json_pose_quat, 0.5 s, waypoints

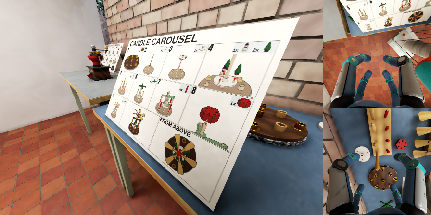R 416 -465 1036, 0 -1 -100, -4 100 -1, 99, tips 0 -57 123, 56 0 123, 0 56 123, -56 0 123. L 327 251 1097, 17 0 -99, 0 -100 0, 40, tips 0 27 123, 27 0 123, 0 -27 123, -27 0 123. Base. Head 8 27. Camera 168 13 1004, 88 13 -46, 14 -99 0
{"right": {"position": [0.416, -0.465, 1.036], "rotation": [0.002, 0.018, -1.000, 0.004], "gripper": 0.099, "thumb": [0.000, -0.057, 0.123], "index": [0.056, 0.000, 0.123], "middle": [0.000, 0.056, 0.123], "ring": [-0.056, 0.000, 0.123]}, "left": {"position": [0.327, 0.251, 1.097], "rotation": [0.000, 0.996, -0.001, 0.086], "gripper": 0.040, "thumb": [0.000, 0.027, 0.123], "index": [0.027, 0.000, 0.123], "middle": [0.000, -0.027, 0.123], "ring": [-0.027, 0.000, 0.123]}, "base": [0.000, 0.000, 0.000], "head": [0.143, 0.473]}

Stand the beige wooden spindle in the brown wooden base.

{"right": {"position": [0.415, -0.464, 1.035], "gripper": 0.066, "thumb": [0.000, -0.044, 0.123], "index": [0.033, 0.000, 0.123], "middle": [0.000, 0.033, 0.123], "ring": [-0.033, 0.000, 0.123]}, "left": {"thumb": [0.000, 0.027, 0.124], "index": [0.027, 0.000, 0.124], "middle": [0.000, -0.027, 0.124], "ring": [-0.027, 0.000, 0.124]}, "base": [0.001, 0.000, 0.000]}
